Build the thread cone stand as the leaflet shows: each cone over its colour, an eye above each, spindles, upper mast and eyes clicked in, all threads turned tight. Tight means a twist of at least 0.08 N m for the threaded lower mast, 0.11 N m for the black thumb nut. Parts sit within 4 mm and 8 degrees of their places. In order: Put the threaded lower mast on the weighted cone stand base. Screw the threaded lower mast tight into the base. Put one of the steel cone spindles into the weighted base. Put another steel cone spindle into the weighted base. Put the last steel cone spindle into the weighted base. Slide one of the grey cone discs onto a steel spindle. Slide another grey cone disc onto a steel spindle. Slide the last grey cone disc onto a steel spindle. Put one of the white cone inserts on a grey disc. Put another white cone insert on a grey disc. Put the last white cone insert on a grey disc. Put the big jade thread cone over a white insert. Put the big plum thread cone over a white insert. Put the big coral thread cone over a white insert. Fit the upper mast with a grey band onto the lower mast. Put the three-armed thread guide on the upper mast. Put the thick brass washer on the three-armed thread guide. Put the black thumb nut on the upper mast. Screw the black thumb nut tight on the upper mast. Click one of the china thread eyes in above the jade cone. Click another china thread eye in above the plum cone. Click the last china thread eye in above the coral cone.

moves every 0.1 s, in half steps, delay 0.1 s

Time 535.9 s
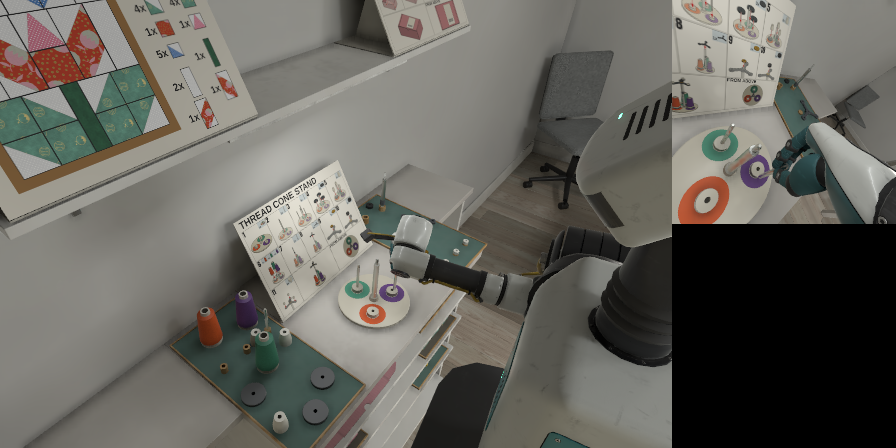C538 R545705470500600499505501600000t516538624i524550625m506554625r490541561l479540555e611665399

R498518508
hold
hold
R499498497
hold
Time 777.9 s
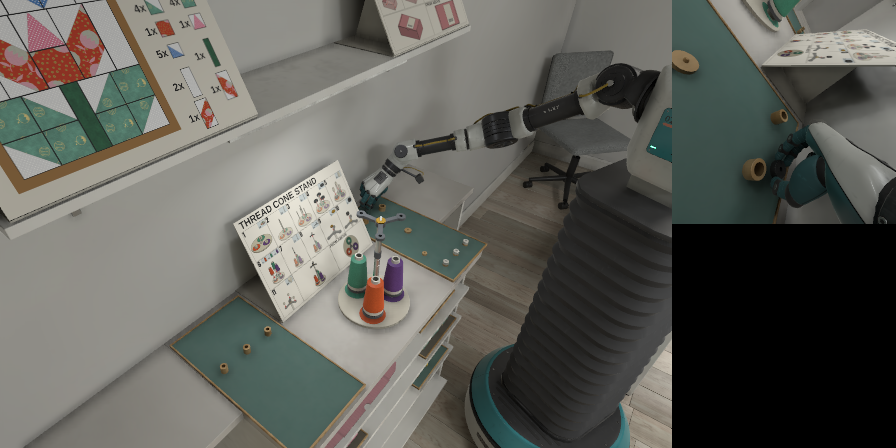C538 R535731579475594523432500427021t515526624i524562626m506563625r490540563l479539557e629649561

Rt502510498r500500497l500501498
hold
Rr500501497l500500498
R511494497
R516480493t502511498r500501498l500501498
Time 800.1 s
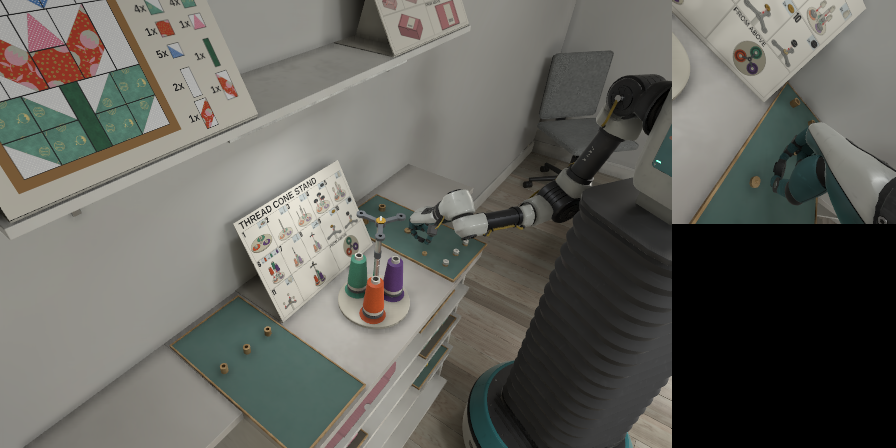C538 R573723522518596521424500564012t515528624i515565625m507545563r490543556l478542551e662680509

R513500505533500475500
R513502505533500475500
R513502505534500473500
R512504507532500472500
R512506507532500472500
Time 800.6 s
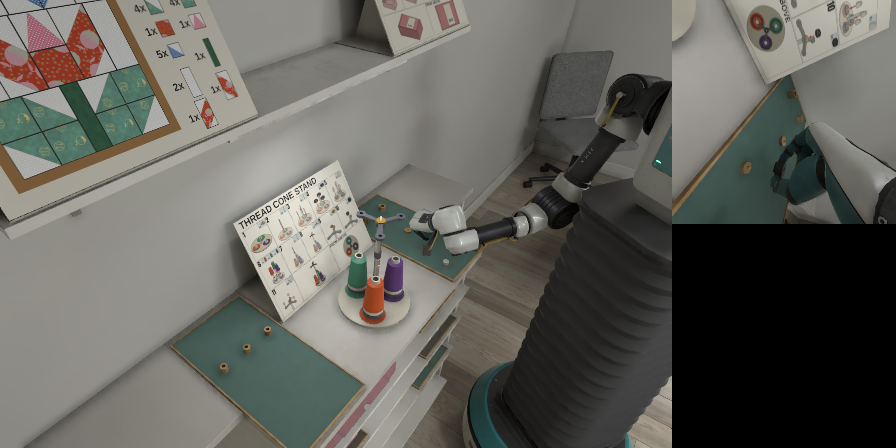C538 R577723524538580546423499564012t515528624i515565625m507545563r490543556l478542551e655678500

R512510507531500474500
R510512506530498476500
R511522504518498485500
R508530502
R506522501
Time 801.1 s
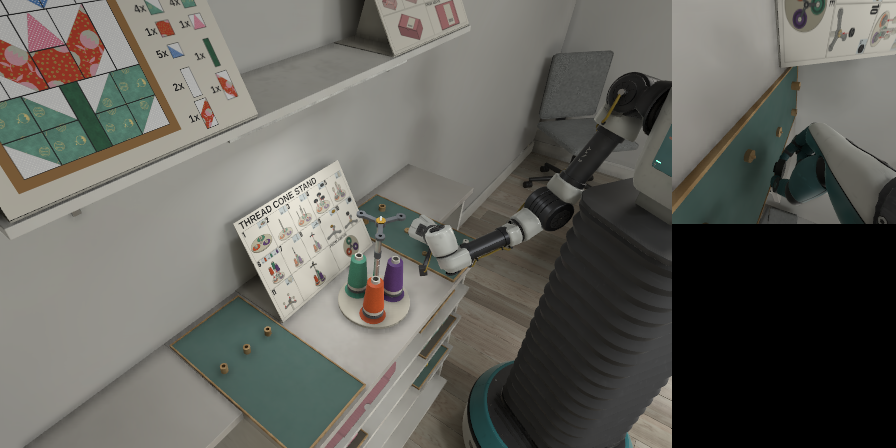C538 R580727527551560562423500564012t515528624i515565625m507545563r490543556l478542551e649676496

R503508499
R503500499
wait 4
R503496499
hold
hold
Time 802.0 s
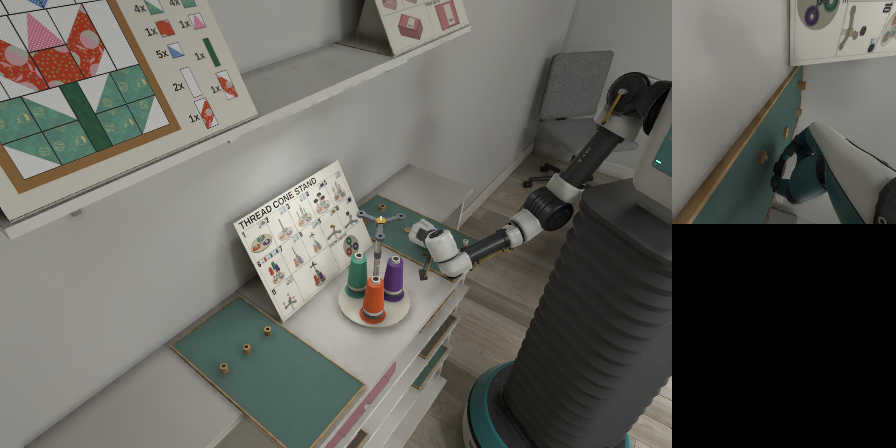C538 R580730527551560561423500564012t515528624i515565625m507545563r490543556l478542551e650676496

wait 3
R503502499
R503508499
R503512499
R501510498
R503506499
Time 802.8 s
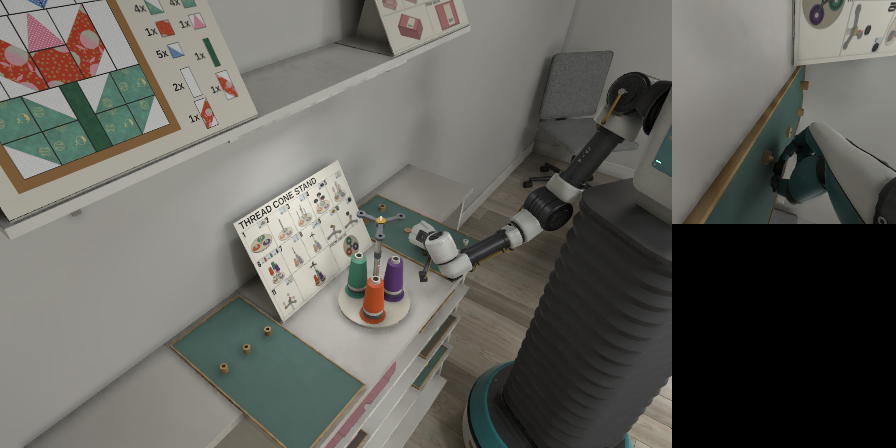C538 R580732527551560562423500564012t515528624i515565625m507545563r490543556l478542551e649675496

Rt500508498i501492498
Rt500503499i500497499
R501496498t500499500i500501500
Rt500497500i500503500
Rt500495500i500505500
Rt500491500i500509500m500499505r500498504l500499504
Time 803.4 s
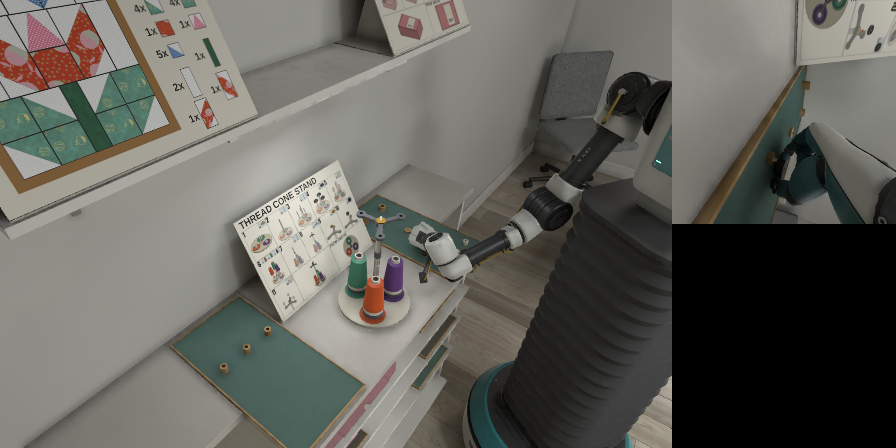C538 R580732527551560561423500564017t515525624i515569625m507545563r490543556l478542551e649675496

Rt500493500i500507500m500498507r500499504l500499503
Rt500496500m500498507r500498507l501498505
Rm500500506r500500504l500500503
Rr500500503l500500503
Rm500501503r500500502l500500502
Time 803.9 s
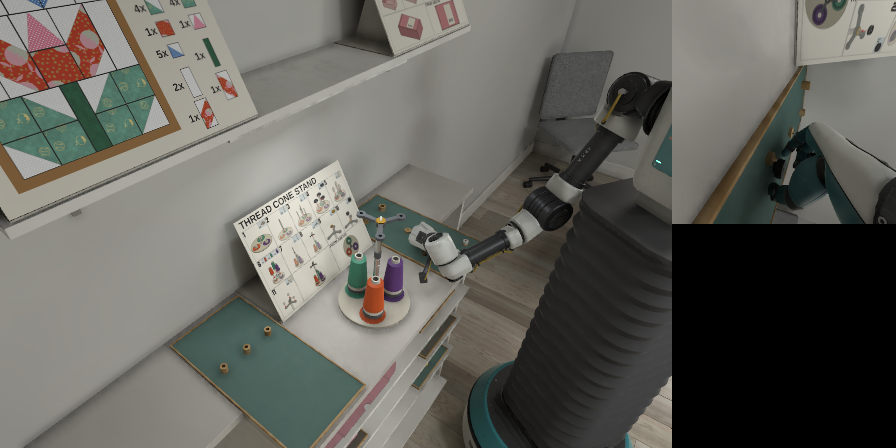C538 R580732527551561561423500564026t515518624i515575625m507543573r490541563l478540557e649675496

Rr500500502
R503492499l501500501
R503472499r500499501l501500501
R503454499r500499501
R503456499l500499501
R501472498
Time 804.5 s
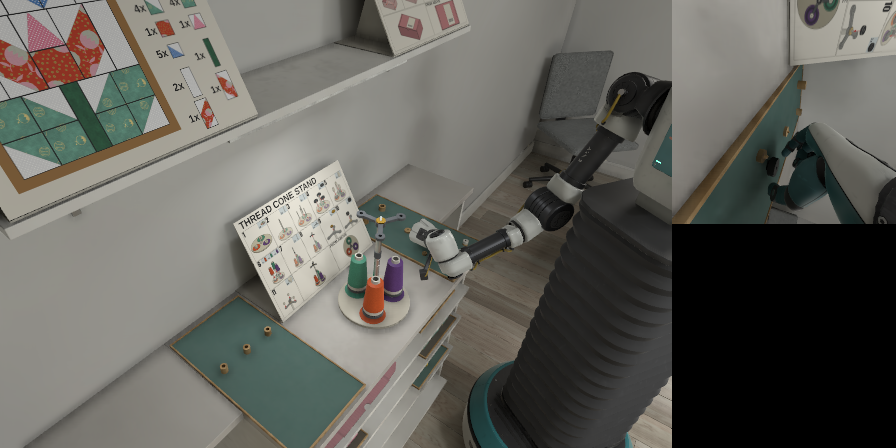C538 R580727527550561561423500563026t515518624i515575625m507544574r490540566l479540559e651676497

hold
R500494500
hold
hold
hold
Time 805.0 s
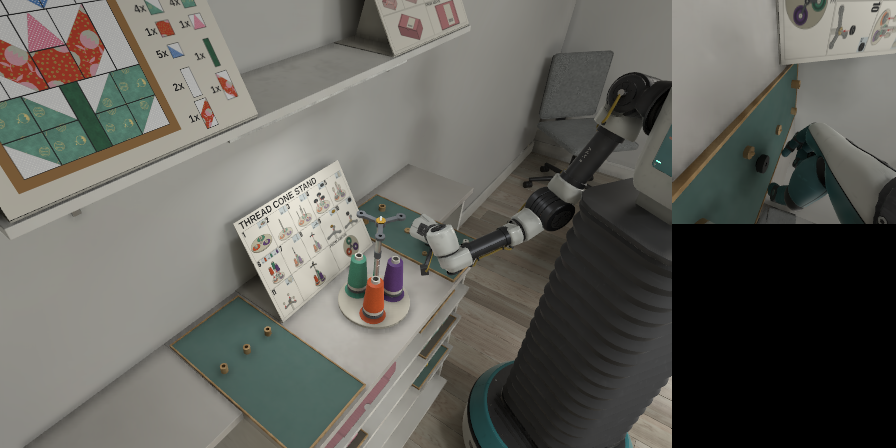C538 R580725527551561561423500564026t515518624i515576625m507544574r490540566l478539559e651676497

Ri500501500m500500501
Rt500493501i502509502m499501512
Rt500482501i504520501m498514535
Rt500475499i506522500m499537546
Rt500477498i506518498m501557536
Ri505511498m502546516
Rm501528502
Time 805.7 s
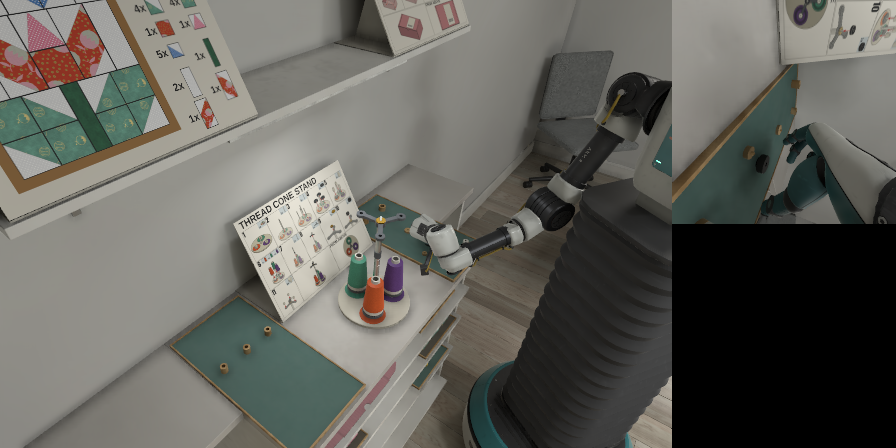C538 R580725527551560561423500564090t515491624i522602625m506589626r490540566l478539559e651676497

hold
hold
Ri500502499
hold
R503496499495500504500t500516501i500489500m500488500
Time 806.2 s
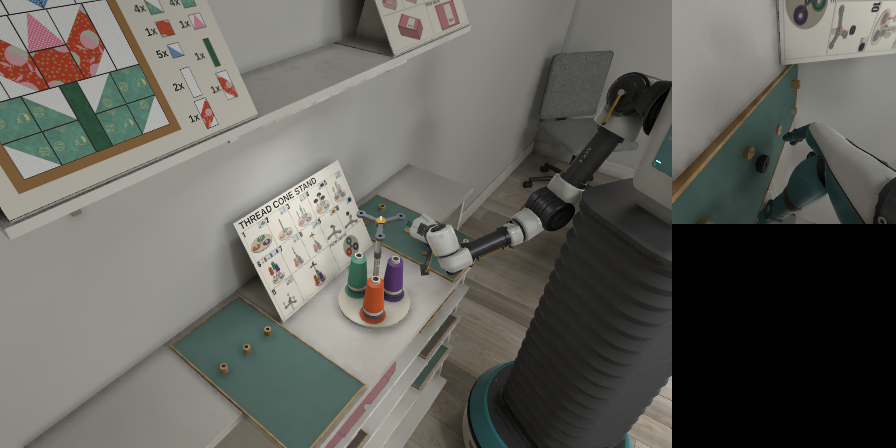C538 R580725527551561561423500564096t515488623i523603625m506606625r490540566l478539559e651676497

R504492500483500513500
R505488503475500520500t500514501i500491500m500488500
R504486505470500524500t500512500i500490500m500488500
R504486505470500524500t500513500i500488500m500488500
R505486503470498524500t500512500m500488500
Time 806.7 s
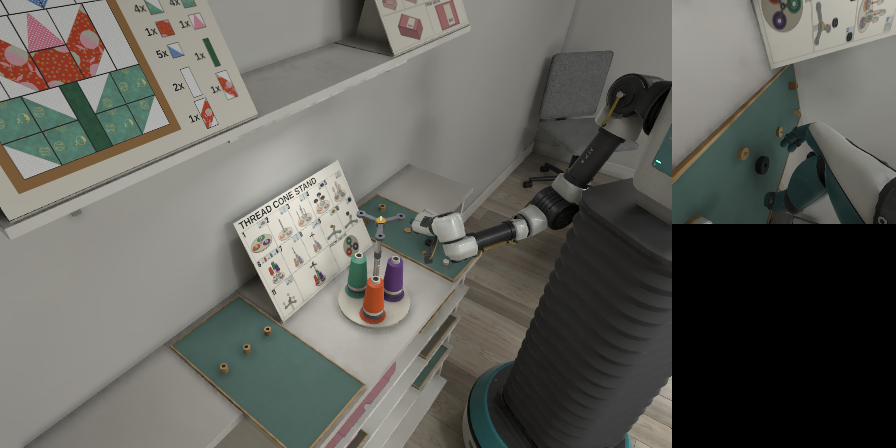C538 R580724528540578548423500563059t515511625i523585626m506586625r490540566l478539559e659679503

R505488503470498524500t500504500i500490500m500489500
R505488503470500524500t500502500i500495500m500495500
R505490503470500524500t500502500i500495500m500496500
R505488503470500524500t500503500m500498500
R506490506471498523500i500497500m500497500
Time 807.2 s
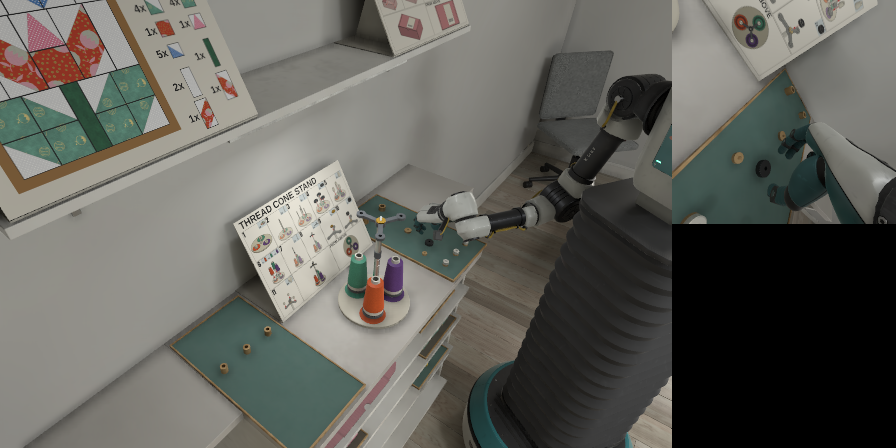C538 R581723528521594526422500563042t515518625i523575626m506575625r490540566l478539559e669681515

R504490505471498523500t500507499i500495499m500495499r500500498l501501498
R504490505470498524500t500501500i501500500m501500500r500500501l501500500
R505490503470500524500i500501500m500501500r500500501l500500501
R505492503476500518500
R503496499488500509500i500501500
